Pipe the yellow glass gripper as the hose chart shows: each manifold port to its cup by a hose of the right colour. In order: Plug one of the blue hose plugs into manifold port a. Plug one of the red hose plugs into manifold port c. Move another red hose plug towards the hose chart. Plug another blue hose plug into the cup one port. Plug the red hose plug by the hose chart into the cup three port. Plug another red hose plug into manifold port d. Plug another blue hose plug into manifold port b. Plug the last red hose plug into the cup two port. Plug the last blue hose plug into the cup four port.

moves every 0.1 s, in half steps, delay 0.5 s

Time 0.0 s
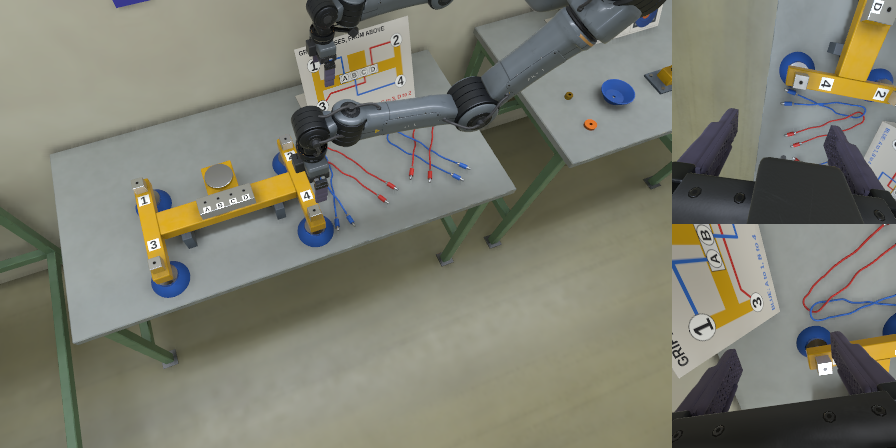C564 R493755507500600500536500407094e574710545 L489738400500600500464500593094e576690421

hold
B500500502
B500500508
B500501517
B500502525
B500502533
B500502540
B500502547
B500503554
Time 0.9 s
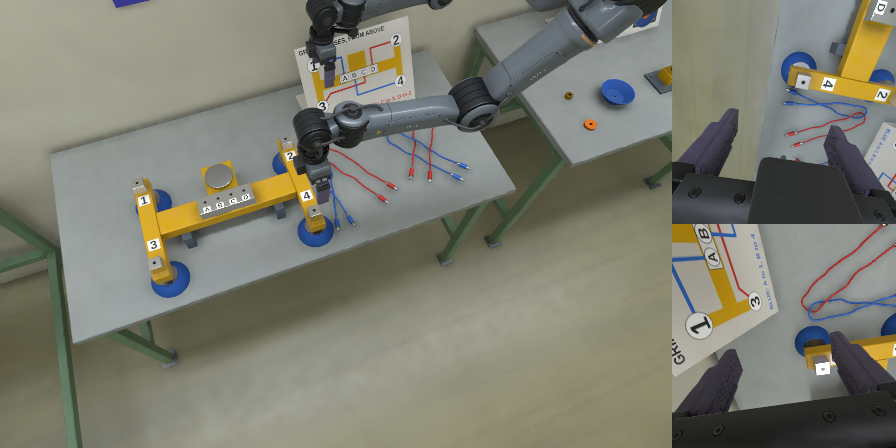C564 R492755505500600500537500407094e574710545 L490738397500600500463500593094e577690421

B501504560
B501504565
B501504569
B501505573
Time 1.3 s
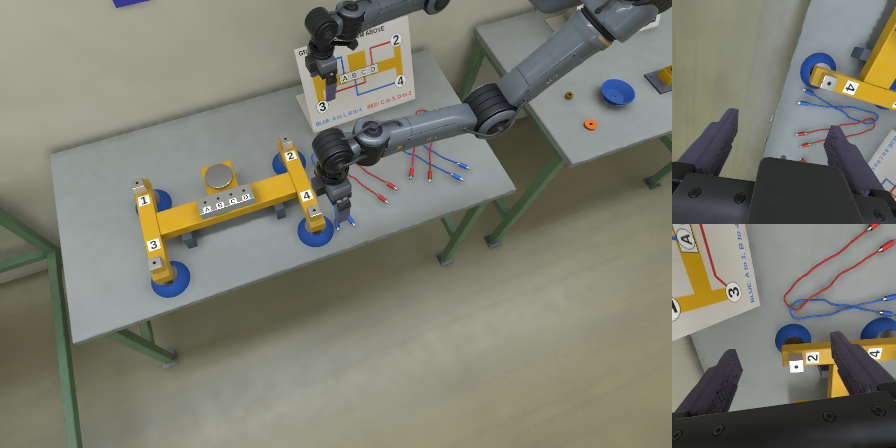C564 R493755490500600500547500412094e569710539 L502738383500600500453500588094e585690417

B502505577
B502505579
B503505580
B503505580
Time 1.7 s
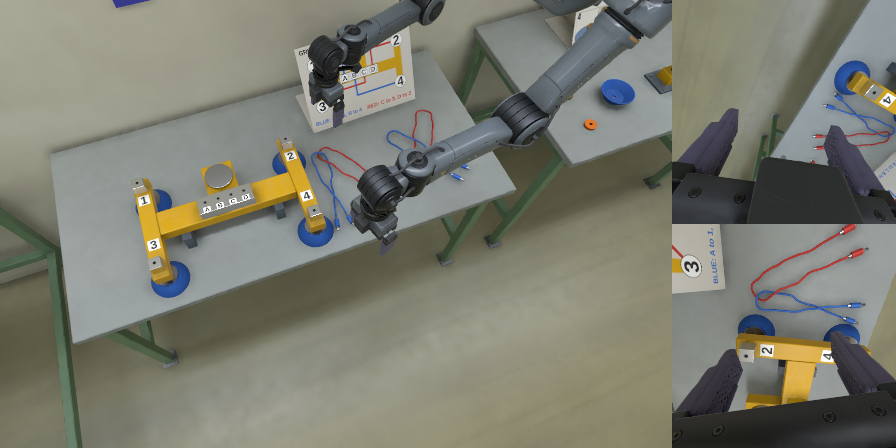C564 R496755464500600500563500423094e563710528 L526738361500600500437500577094e601690411

B503505580
B503505578
B504504576
B504504574
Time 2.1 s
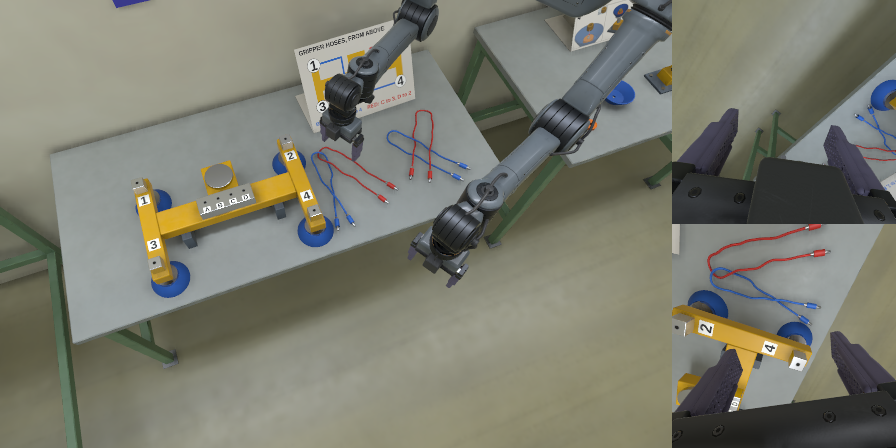C564 R508755434500600500580500440094e557710512 L562738341500600500420500560094e621690407

B503503570
B503503566
B503503561
B503503554
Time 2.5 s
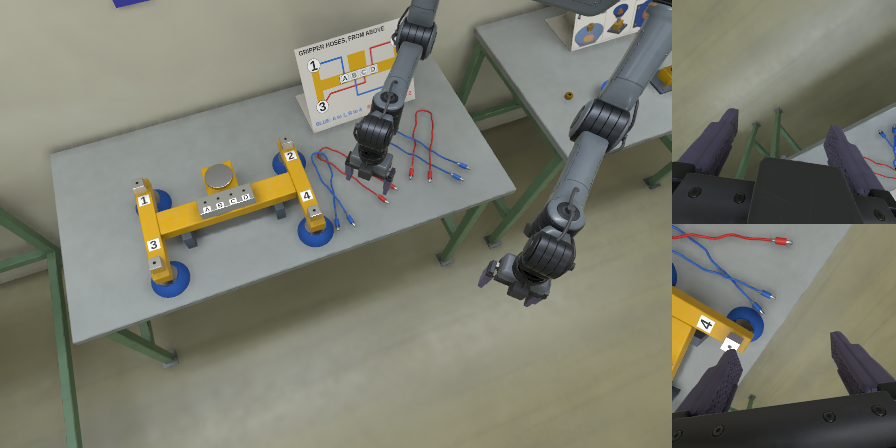C564 R526755406500600500592500461094e555710494 L601738329500600500408500538094e643690407

B503503547
B502502541
B502502534
B501501526
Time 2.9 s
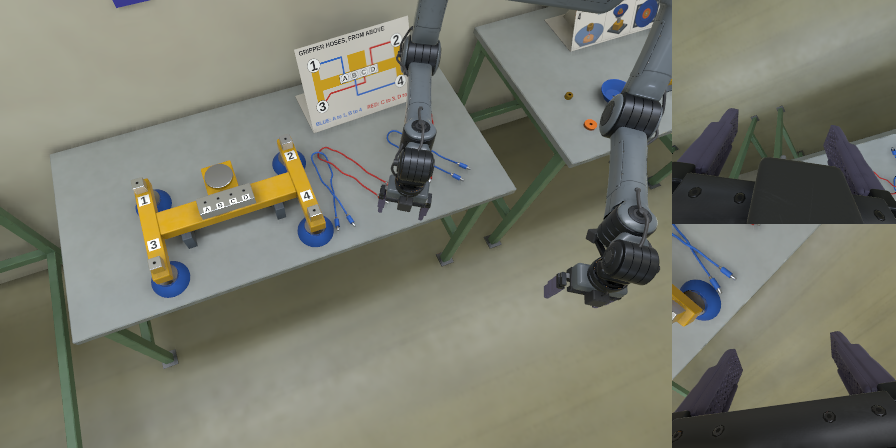C564 R547755386500600500598500482094e556710477 L637738327500600500402500518094e661690413

B501501518
B501501510
hold
hold
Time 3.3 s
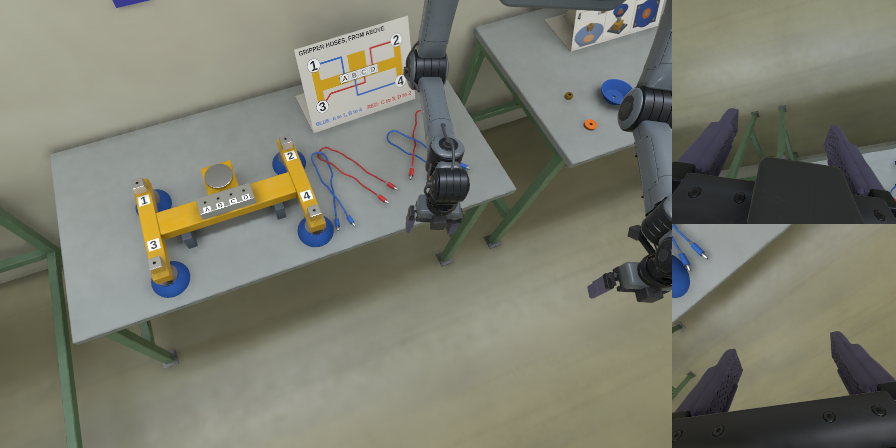C564 R563755375500600500600500496094e559710466 L660738329500600500400500504094e673690418

hold
hold
hold
R500502500 L500502500
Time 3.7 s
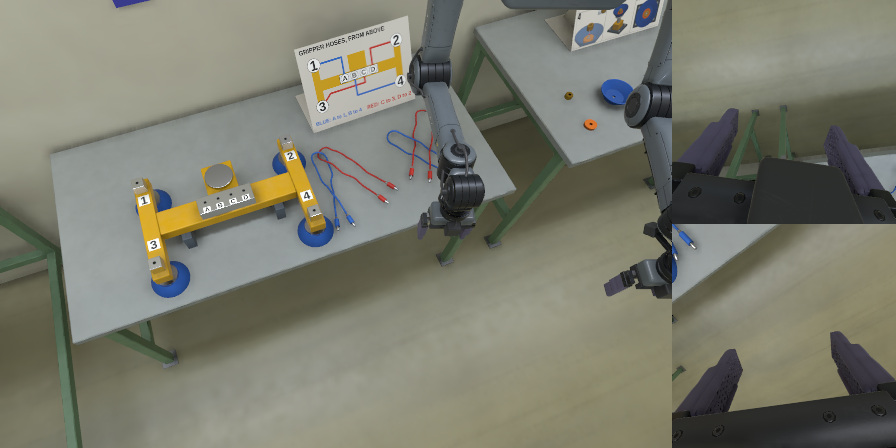C564 R569755372500600500600500501094e561710462 L668738331500600500400500499094e678690421

R500508500e500508500 L500508500e500508500
R500516500e500518500 L500516500e500518500
R500526500e500528500 L500526500e500528500
R500534500e500536500 L500534500e500536500
R500542500e500540500 L500542500e500540500
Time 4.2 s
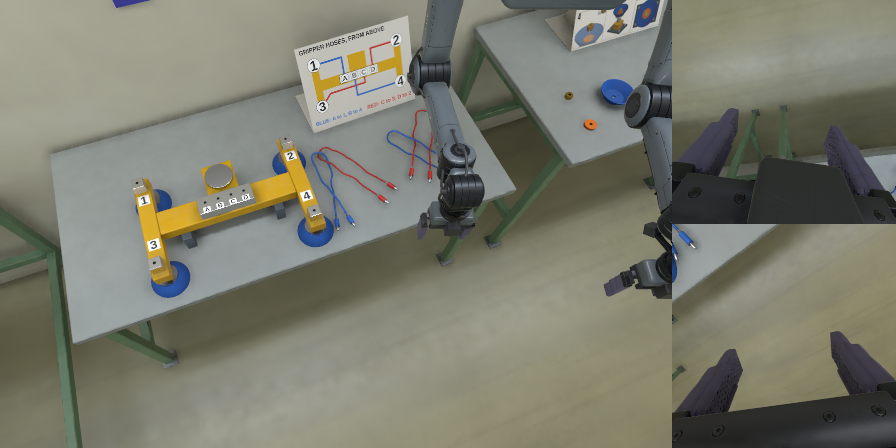C564 R569755372500600500600500501094e561710462 L668738331500600500400500499094e678690421

R500548500e500540500 L498548501e500542500
R500550500e501540502 L500550500e498542501
R500546500e501540502 L500546500e500540500
R500538500e500540500 L500538500e500540500
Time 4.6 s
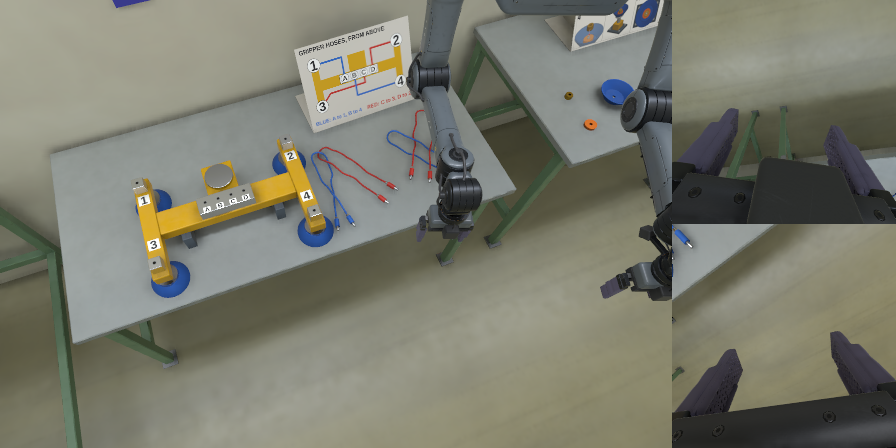C564 R569760372500600500600500501094e561713462 L668743331500600500400500499094e678694421

R500536500e500540500 L500536500e500540500
R500540500e498540501 L500540500e500540500
R500542500e498540501 L500542500e500540500
R500540500e500540500 L500540500e500540500
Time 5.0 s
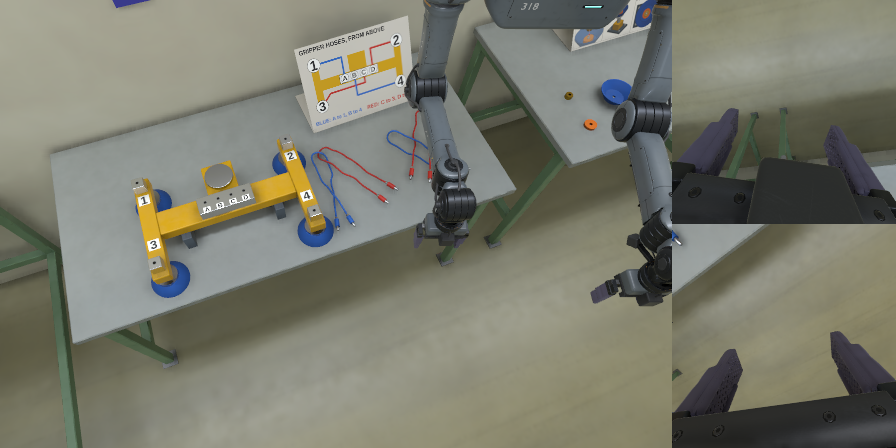C564 R569770372500600500600500501094e561722462 L668754331500600500400500499094e678703421

R500540500e500540500 L500540500e500540500
R500538500e500540500 L500538500e500540500
R500540500e500540500 L500540500e500540500
R500540500e500540500 L500540500e500540500
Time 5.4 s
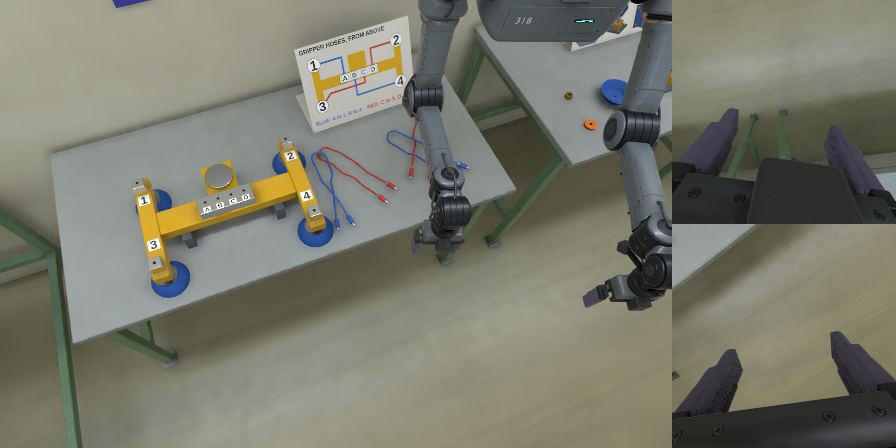C564 R569779372500600500600500501094e561731462 L668763331500600500400500499094e678712421

R500540500e500540500 L500540500e500540500
R500538500e500540500 L500538500e500540500
R500538500e500540500 L500538500e500540500
R500538500e500540500 L500538500e500540500
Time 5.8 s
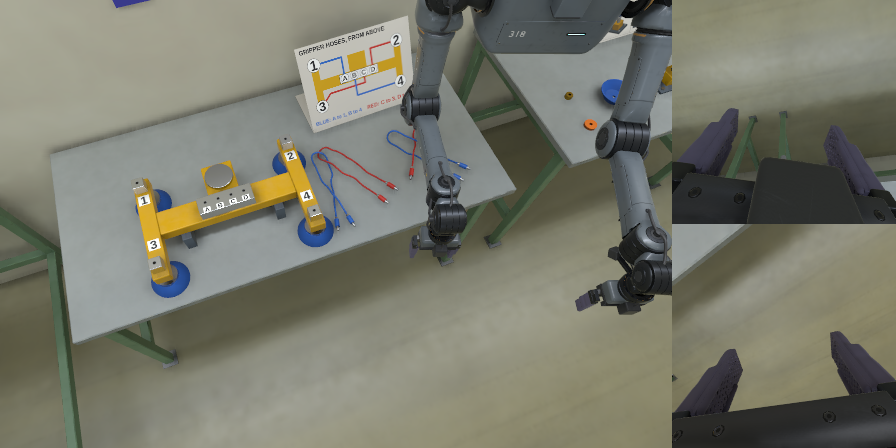C564 R569788372500600500600500501094e561740462 L668772331500600500400500499094e678721421

R500542500e500540500 L500542500e500540500
R500540500e500540500 L500540500e500540500
R500538500e500540500 L500538500e500540500
R500540500e500540500 L500540500e500540500
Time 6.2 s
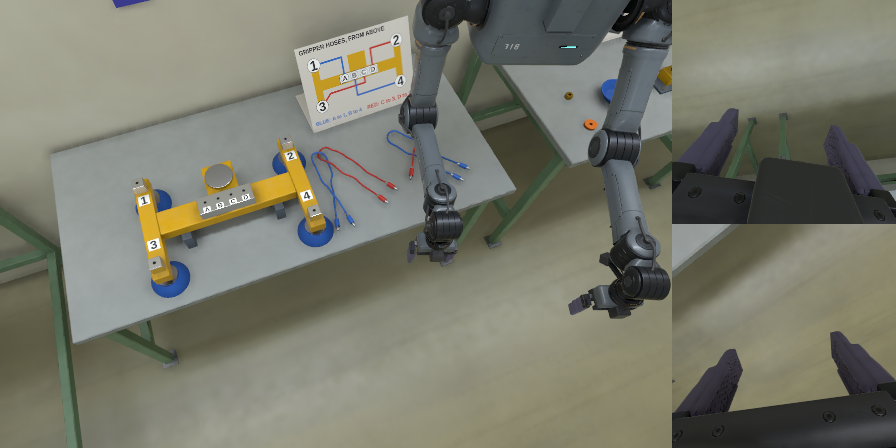C564 R569797372500600500600500501094e561749462 L668781331500600500400500499094e678730421

R500540500e500540500 L500540500e500540500
R500540500e500540500 L500540500e500540500
R500534500e500540500 L500534500e500540500
R500524500e500538500 L500524500e500538500
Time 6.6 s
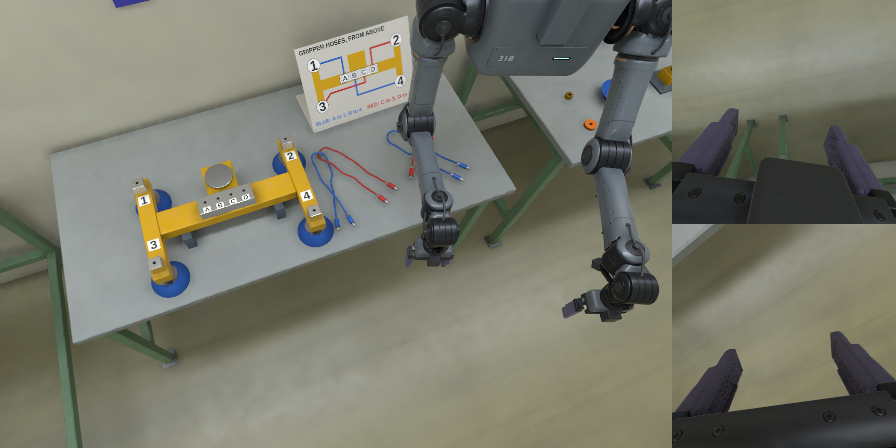C564 R569806372500600500600500501094e561758462 L668790331500600500400500499094e678739421

R500516500e500526500 L500516500e500524500
hold
hold
E499510
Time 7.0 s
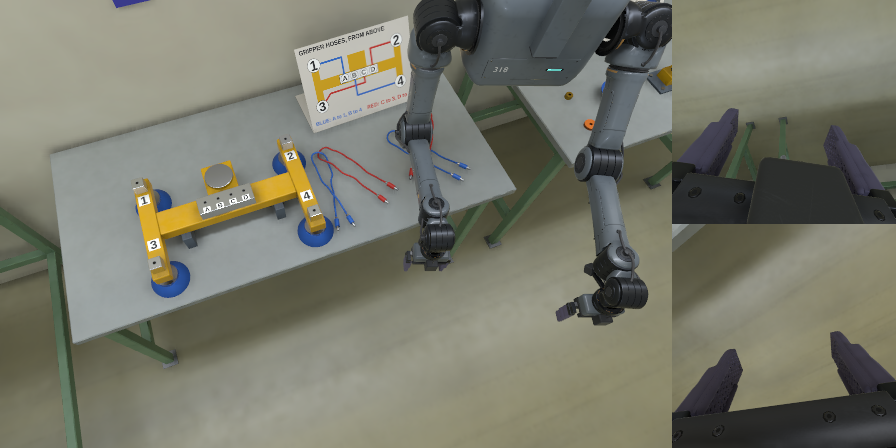C564 R569814372500600500600500501094e561767462 L668798331500600500400500499094e678748421

E485506
E457496
E423484
E394470
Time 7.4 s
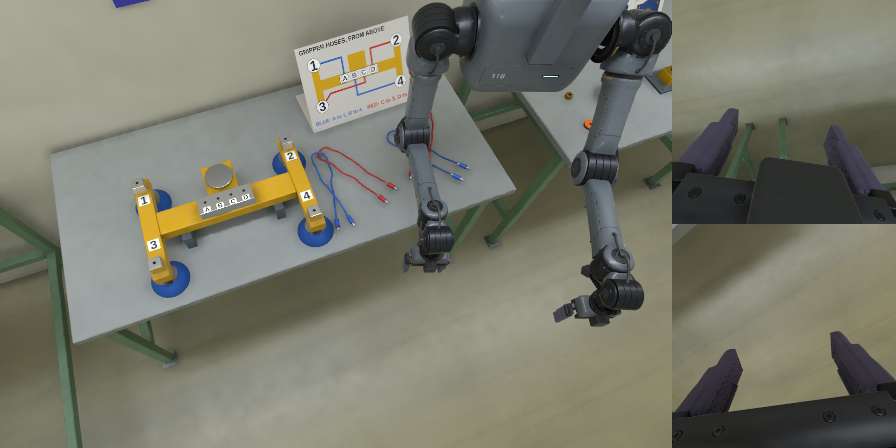C564 R569818372500600500600500501094e561773462 L668801331500600500400500499094e678754421

E377461
E376460
E391464
E421474
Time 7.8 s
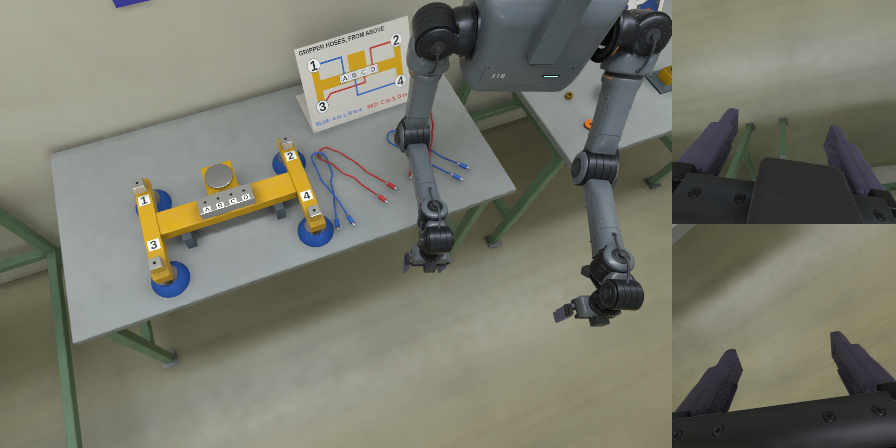C564 R569818372500600500600500501094e561773462 L668801331500600500400500499094e678753421

hold
hold
hold
hold
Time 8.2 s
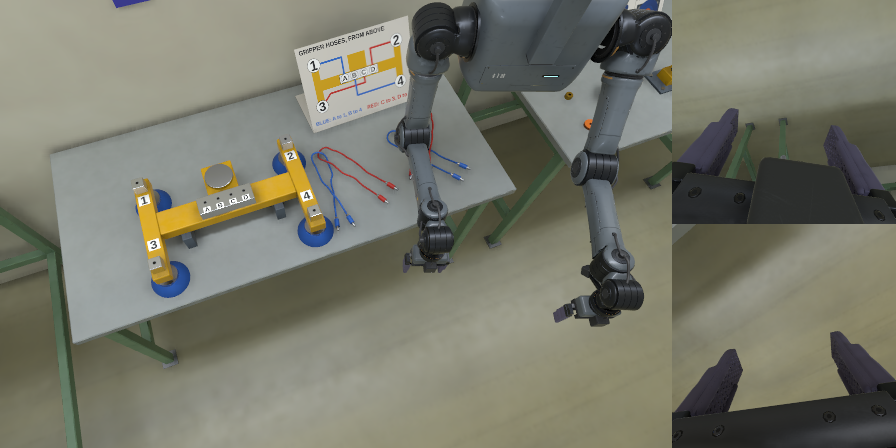C564 R569818372500600500600500501094e561773462 L668801331500600500400500499094e678753421

hold
hold
hold
R495500503493500502460
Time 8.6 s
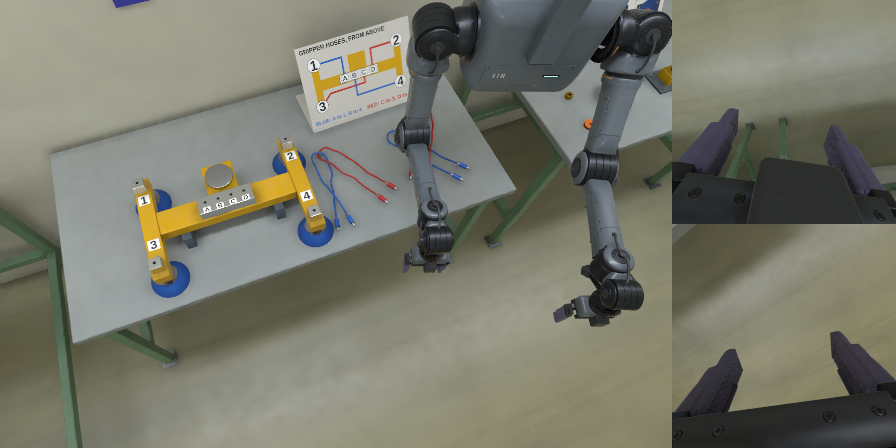C564 R569818372500600500600500501094e561773462 L668801331500600500400500499094e678753421

R492500506486502505460
R489502511481504507460
R486502515475502510500
R479502517470502510500
R476502520466502511460
R475500522465500513463
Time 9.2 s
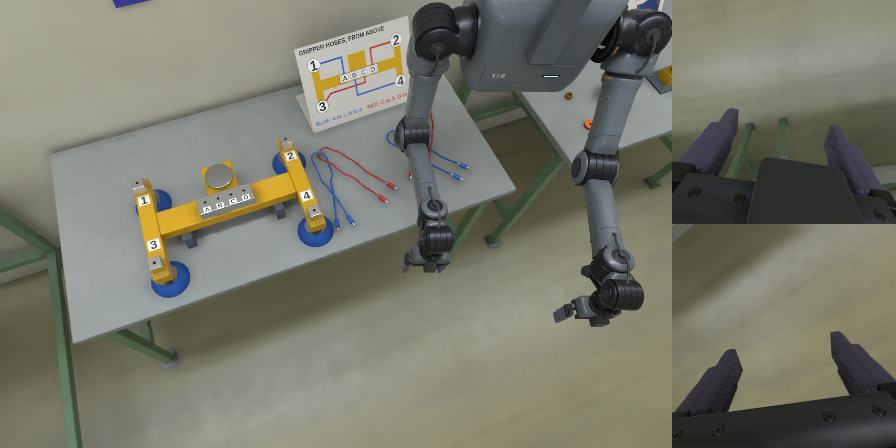C564 R569818372500600499600500501094e560773463 L668801331500600500400500499094e678753421

R473500524465498513500
R467500528465496513500
R461500537467492514500
R447502548470486512500
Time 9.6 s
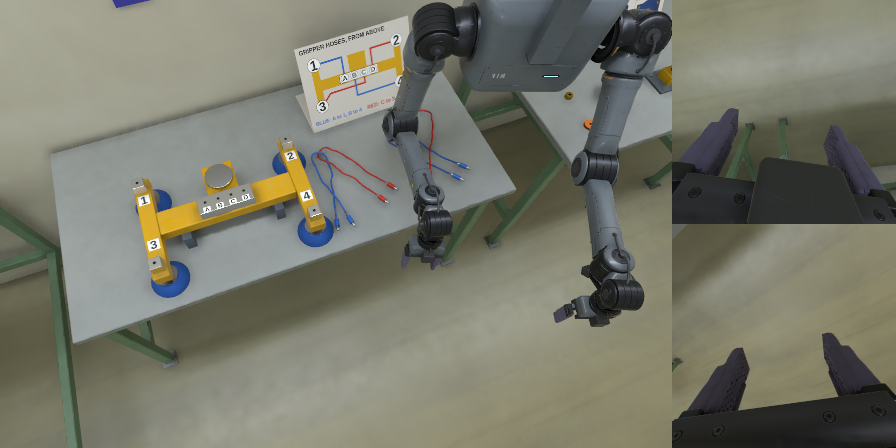C564 R566818375493598482600507498079e550773475 L668801331500600500400500499094e678753421

R438502558474480511500
R432502566485474508500
R428502567495470503500e402374518
R428500565504466495500
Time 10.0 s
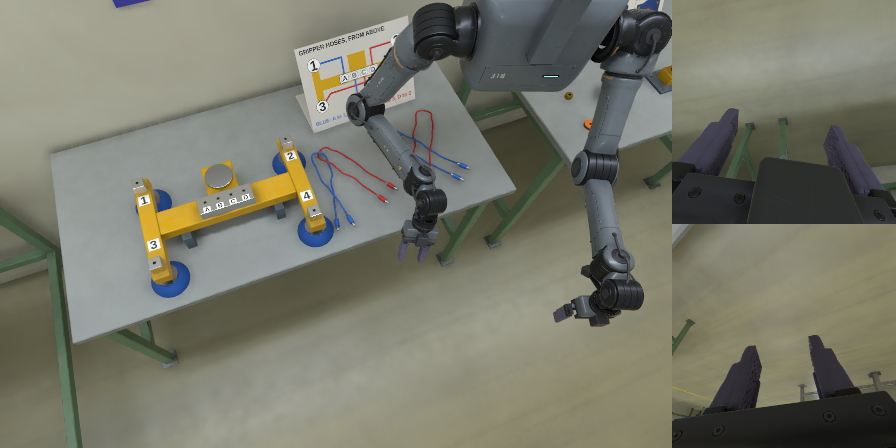C564 R559818381483587454598517496044e520763481 L668801331500600500400500499094e678753421

R433498562513466491500
R439500562518470486500
R442498559521472485500
R439496554521474485500
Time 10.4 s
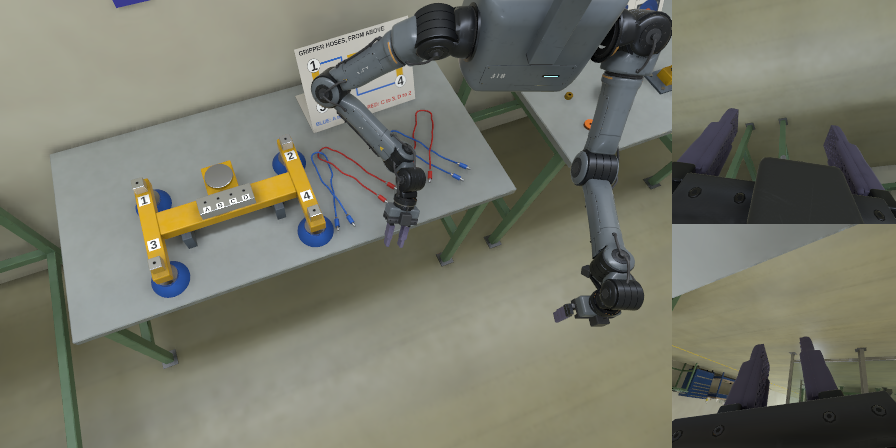C564 R548818391483576437597524504034e496743485 L668801331500600500400500499094e678753421

R438496543518478486500
R445498533515482490500
R459500522510488492500
R478500511505494495500
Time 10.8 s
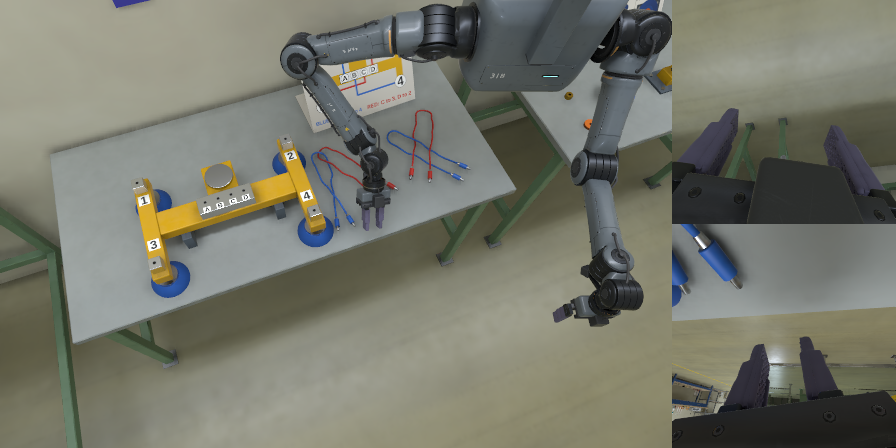C564 R531818408505580440593518531034e478710479 L667801331500600500400500499094e678753421

R493500502
hold
hold
R500518500
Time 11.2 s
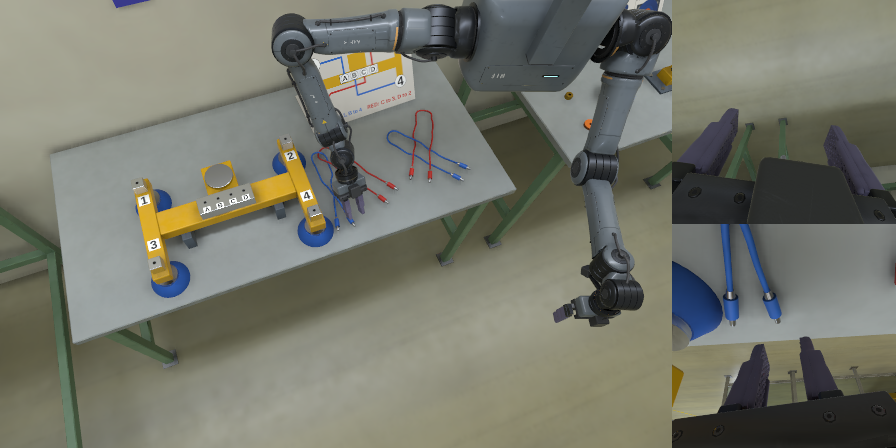C564 R518817418523586454587503549034e476688466 L667801331500600500400500499094e678753421

R502536501
R503544503
R501544502
R500536500
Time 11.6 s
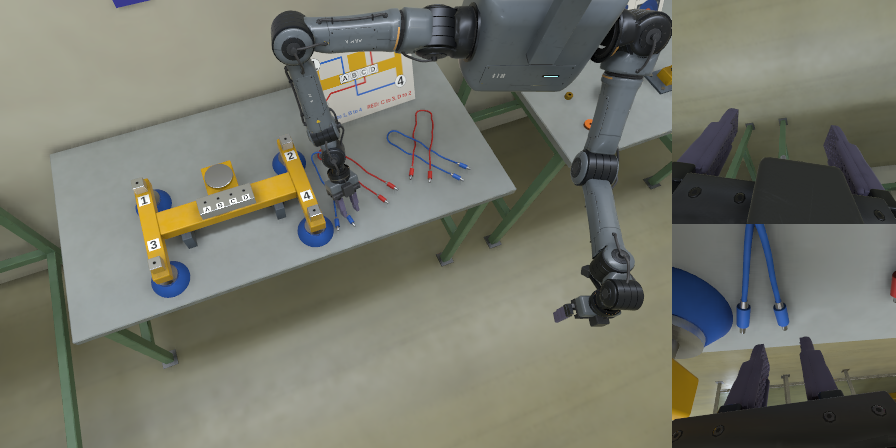C564 R515817419526587457586500551034e476686465 L668801331500600500400500499094e678753421

R500526500
R500516500
R500510500
hold
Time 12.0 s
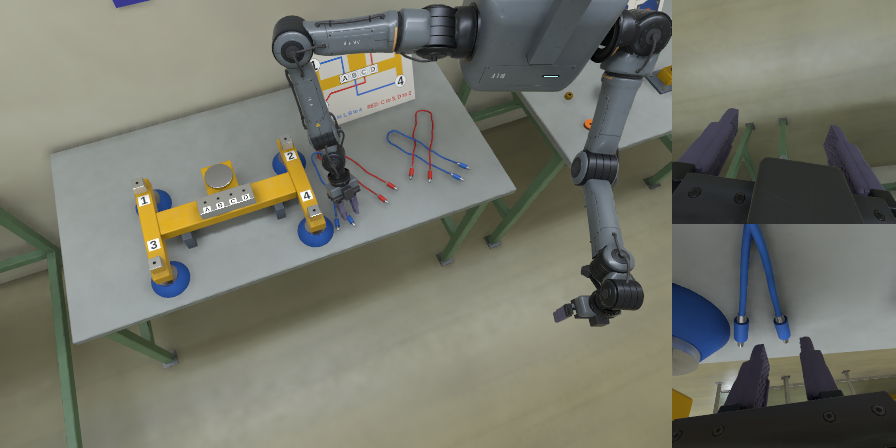C564 R515824419526587457586500551034e476693470 L668801331500600500400500499094e678753421

hold
hold
R498500499500502500466
hold
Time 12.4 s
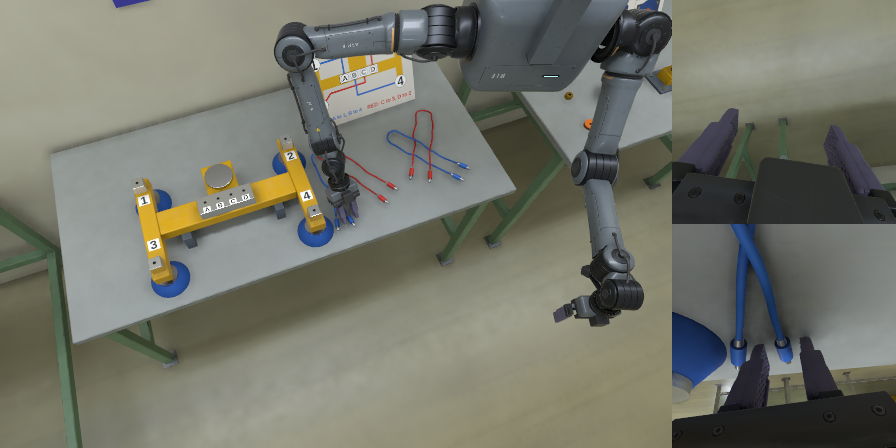C564 R515830419526587457586500551034e477701474 L668801331500600500400500499094e678753421

hold
hold
hold
hold
hold
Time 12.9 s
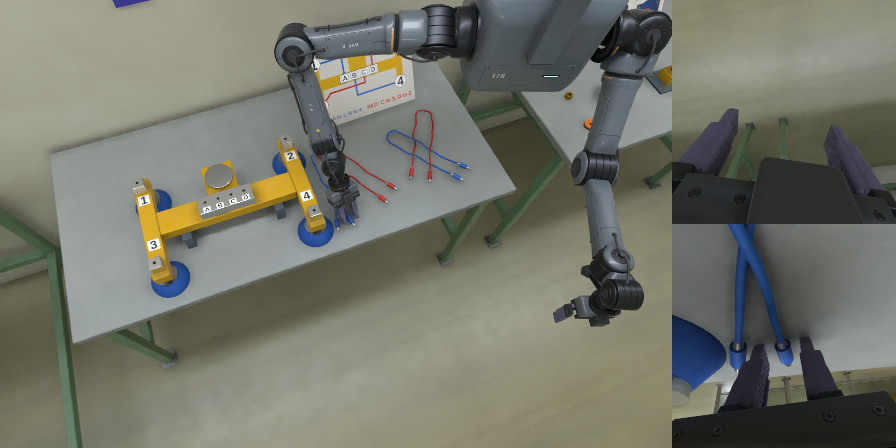C564 R515830419525587457586500550034e477702475 L668801331500600500400500499094e678753421

hold
R502482501
R502462501499498502500
R498454499498494506500
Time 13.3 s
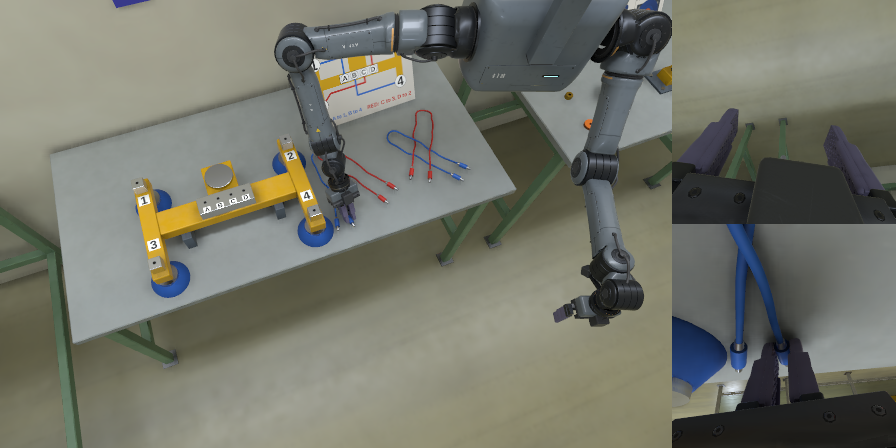C564 R515831419525587457587500550015e477702475 L668801331500600500400500499094e678753421

R497452503497488512500
R496452507495480519500
R490454512494476523500
R485456517493476525500
R480458519493476527500
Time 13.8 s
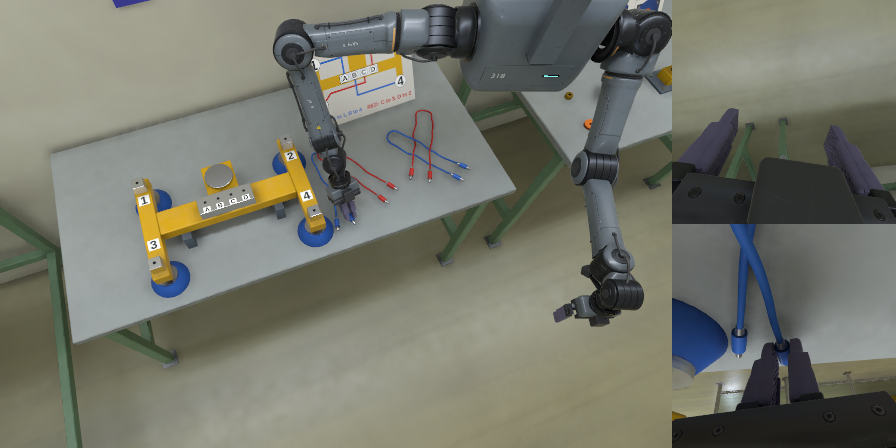C564 R515825419525587457586501551015e476697472 L668801331500600500400500499094e678753421

R478458519492478529500
R474460520492478529500
R468462518492478529500
R464464517492480529500
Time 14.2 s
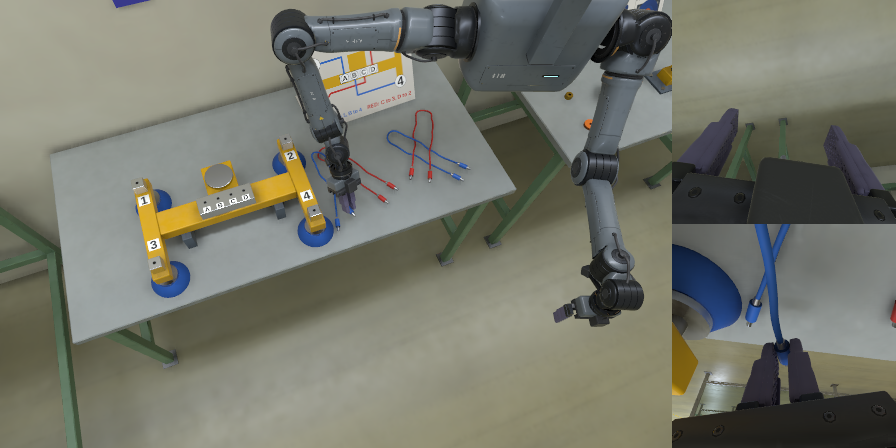C564 R514814422518588457576516563015e477683463 L668801331500600500400500499094e678753421

R460464516493482531500
R456466515493482531500e509480484
R453468512493482531500e508488488
R449468511493484533500e503494497
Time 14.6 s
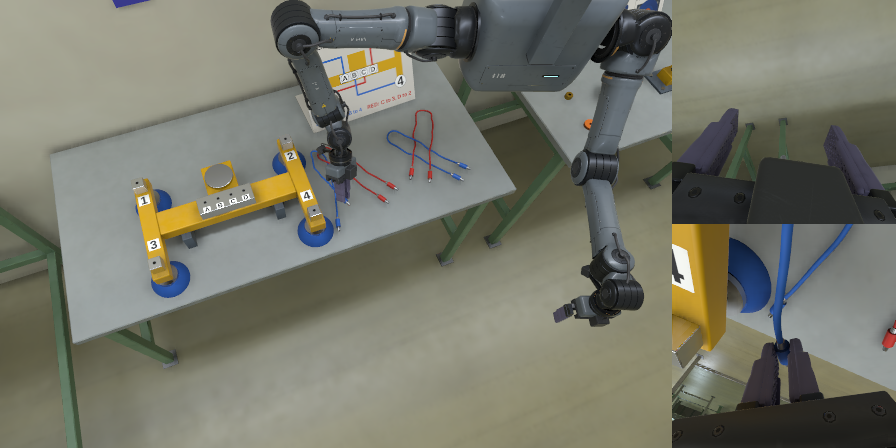C564 R508805426506588454558535574015e479673457 L668801331500600500400500499094e678753421

R446468508493486533500
R443470505493488533500
R437470501492490535500
R435470501494490536500
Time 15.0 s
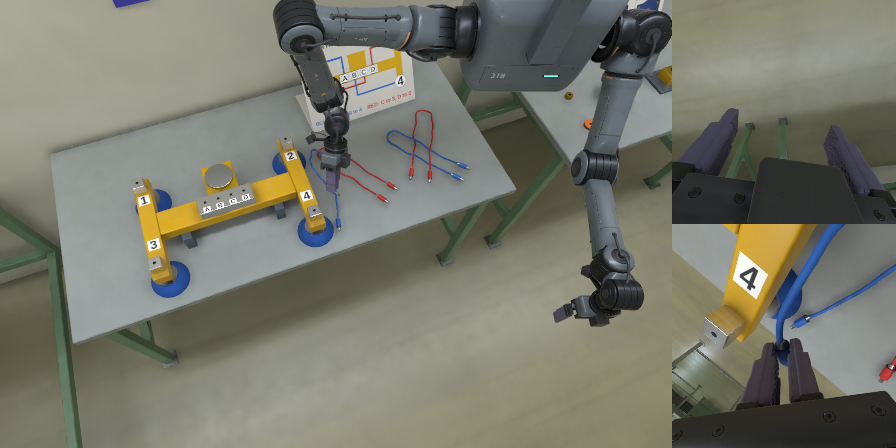C564 R499797429493586449536550579015e482667453 L668801331500600500400500499094e678753421

R432472498496492536500
R427474494498496537500
R424476491498500537500
R420476488500502537500e499504498
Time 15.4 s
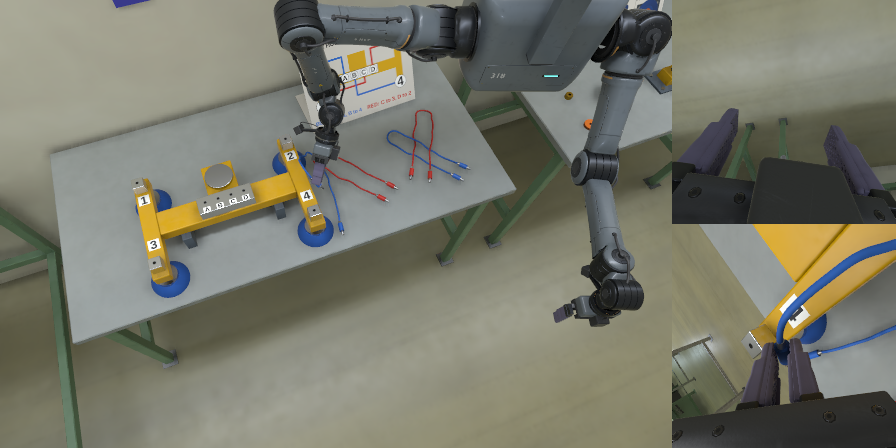C564 R488791431479580444516559579015e482665453 L668801331500600500400500499094e678753421

R417478485504506536500
R416482481509510534500
R419486478514512531500
R421488476517514530500
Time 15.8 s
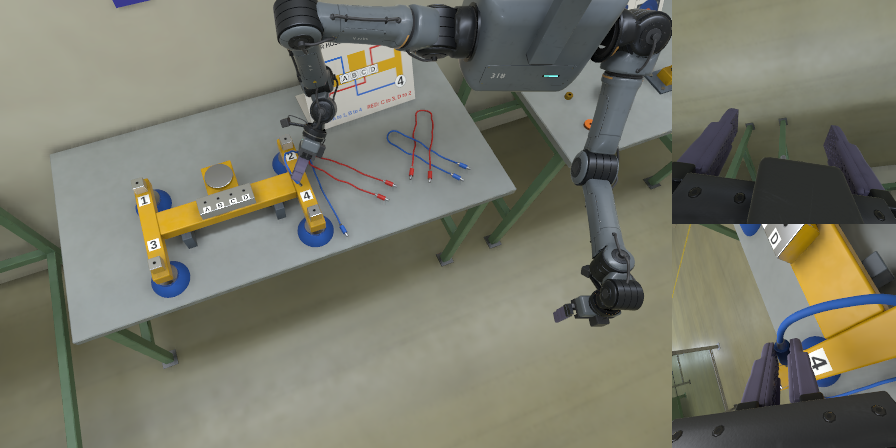C564 R471784430459569440492563577015e481665455 L668801331500600500400500499094e678753421

R427492478518516524500
R435494480521518520500
R441496480522518517500
R446500479523518513500
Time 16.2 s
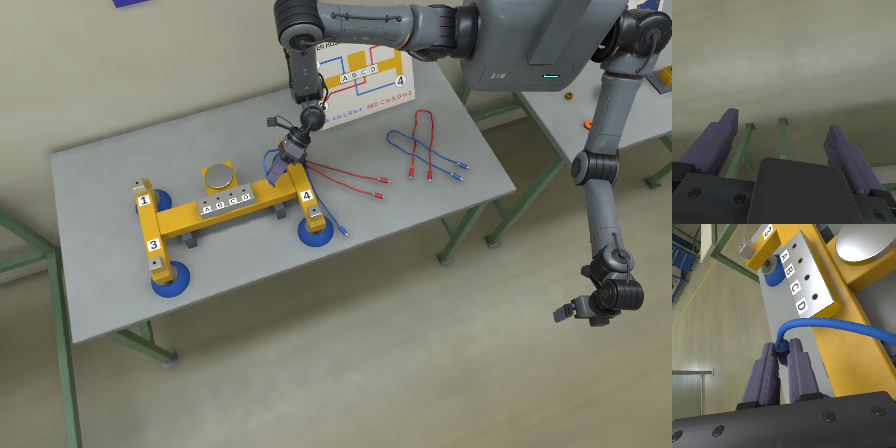C564 R452780427439558445480555581015e482665454 L668801331500600500400500499094e678753421

R448504479526520511500
R450508478530520510500
R456512478531520509500
R464518480528520506500
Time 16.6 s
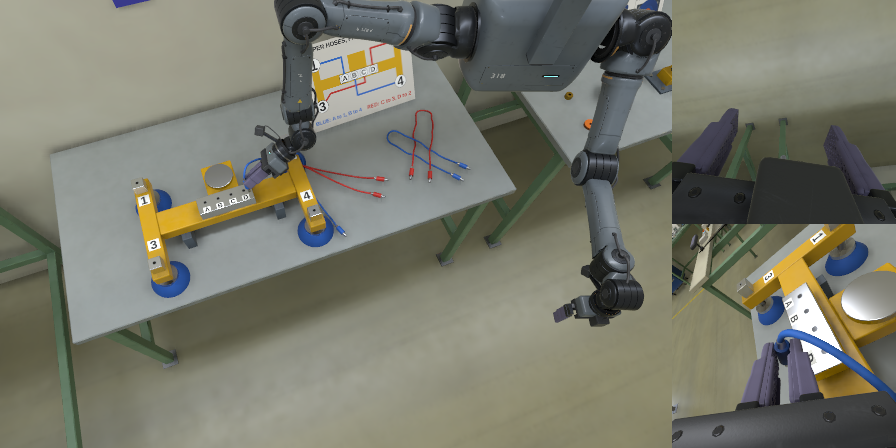C564 R436778421424552461481539590015e483661455 L668801331500600500400500499094e678753421

R473520484524516503500
R484520489520512501500
R493514494515508500500
R499508498
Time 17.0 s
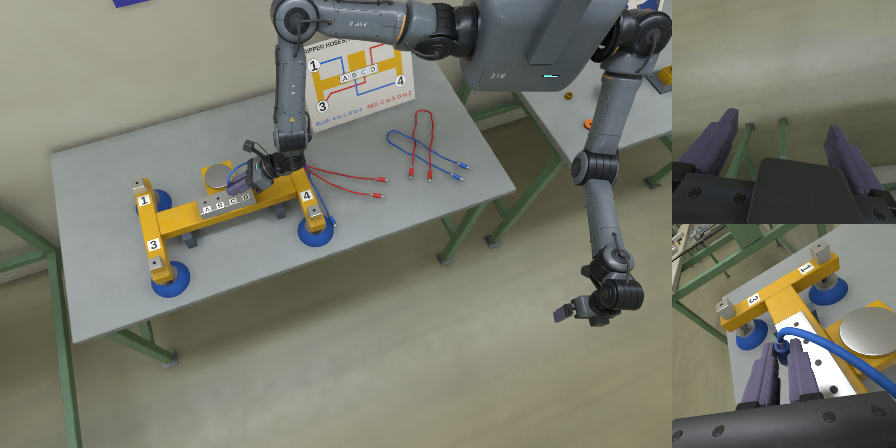C564 R425779417415550483491519598015e478670464 L668801331500600500400500499094e678753421

hold
hold
hold
R476500504
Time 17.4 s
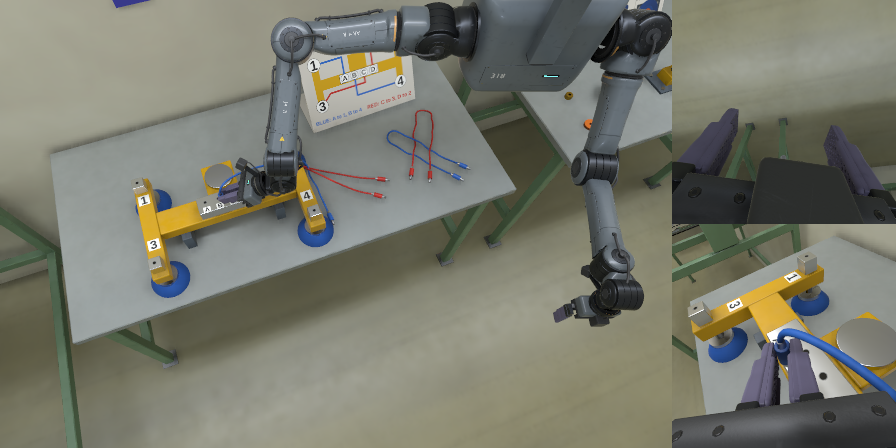C564 R420784414413550501502501600015e476691468 L668801331500600500400500499094e678753421

R454500508
R443504509
R443510509499500502500
R457512507
R474514505
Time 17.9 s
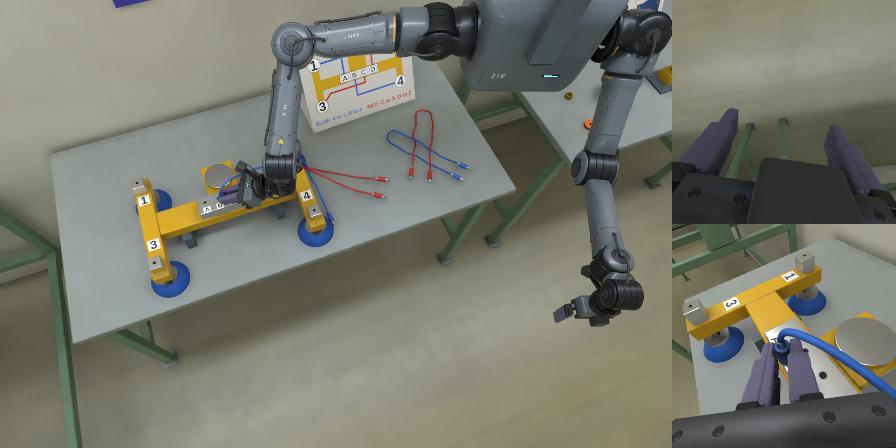C564 R420784413413550503503500600015e476694468 L668801331500600500400500499094e678753421

R487512503
R496508501
R500508500
R500508500
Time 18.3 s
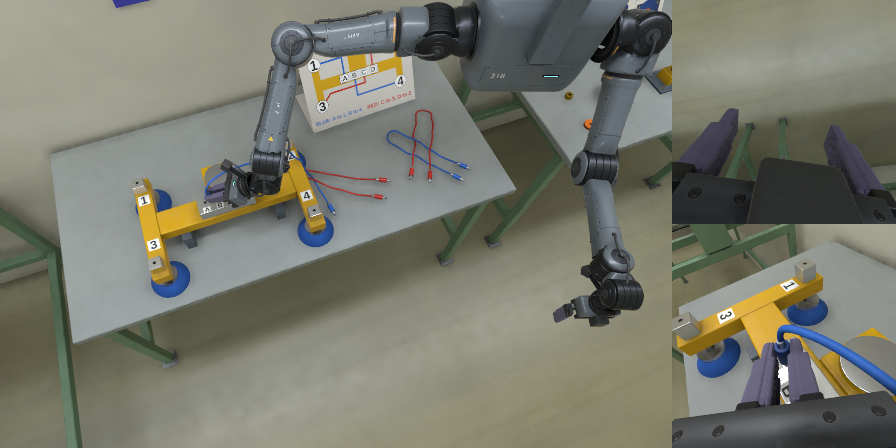C564 R408785415413549503504500600015e476694468 L668801331500600500400500499094e678753421

R502508501
R502508501
R502508501501500498500
R502512501
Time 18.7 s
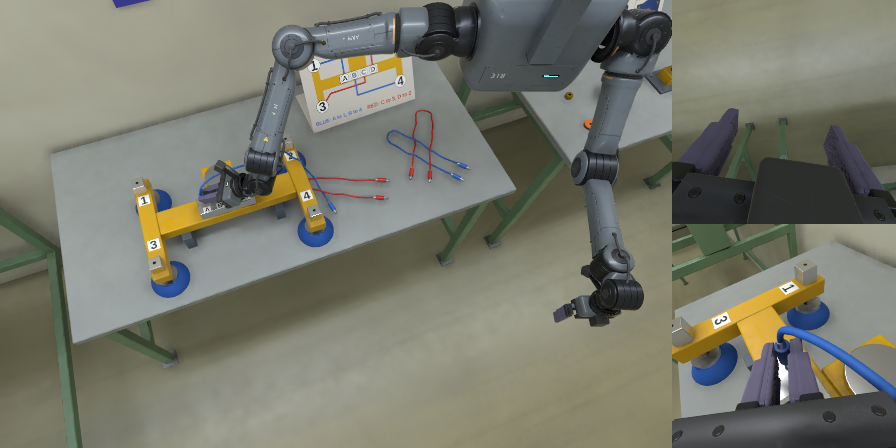C564 R404788416413549503503500600015e476696468 L668801331500600500400500499094e678753421

hold
hold
R504506501
hold
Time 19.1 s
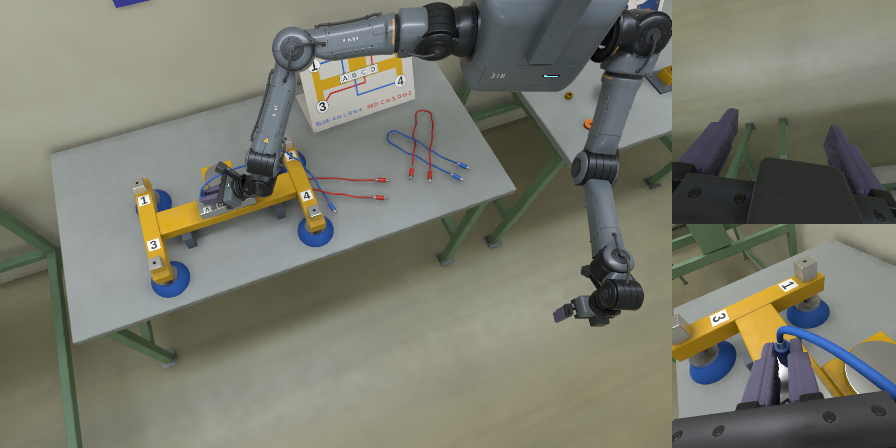C564 R404789416413549503503500600015e476698468 L668801331500600500400500499094e678753421

R504508501
R504512501
R504516501
R506522502501498496500
R509524505
R511528505502500494500
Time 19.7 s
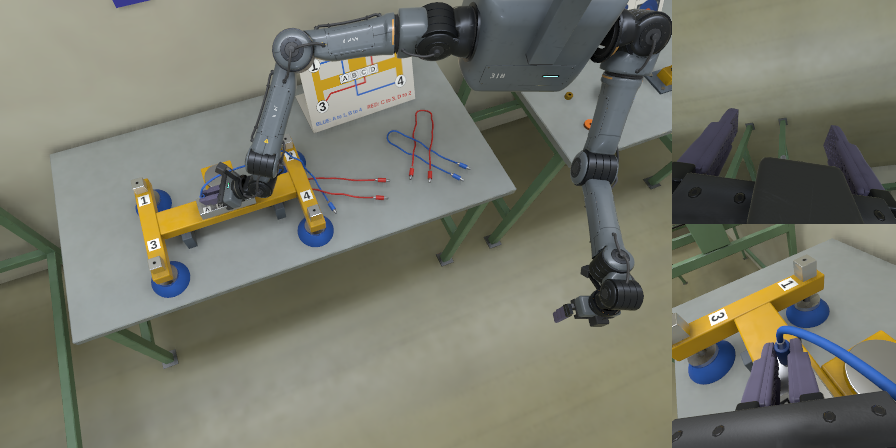C564 R404790416413549503503500600015e477699469 L667801331500600500400500499094e678753421

R511532505502500492500
hold
hold
R507516504501500496500
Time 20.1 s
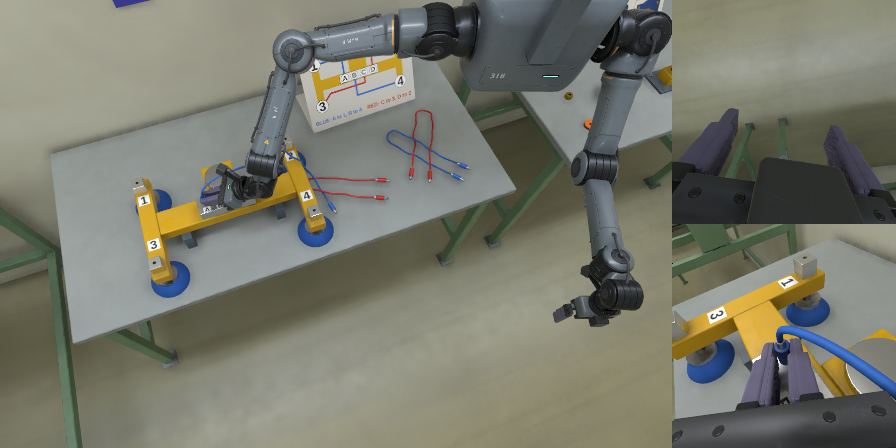C564 R404791416413549503503500600015e477700469 L667801331500600500400500499094e678753421

R504508501501500498500
R500502500
R499496498498500499500
R499494498
hold
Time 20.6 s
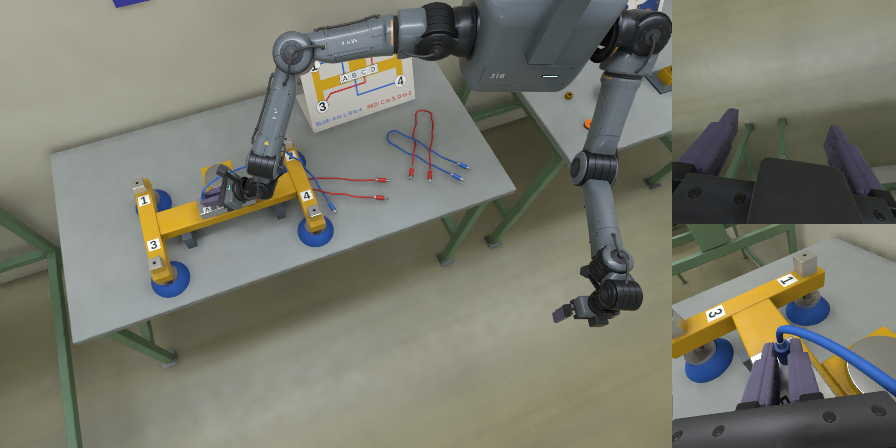C564 R404793416413549503503500600015e477701469 L667801331500600500400500499094e678753421

hold
R499494498499500502510
R499494498499500502508
hold
